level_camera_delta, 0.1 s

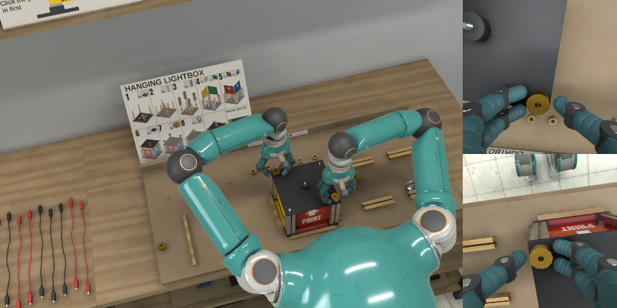R 201 1387 954, 0 100 1, -99 0 -15, 29, tips 0 -23 146, 12 23 147, -12 23 147. L 29 1388 1057, 0 100 0, -95 0 -30, 29, tips 0 24 145, 12 -22 147, -12 -23 146. Base. Camera 1549, -6 77 63, 100 8 0

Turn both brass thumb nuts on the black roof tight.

R500500500500501500499t500502500i500497500m500498500 L500500500500500500499t500499500i500502500m500502500 B500500500
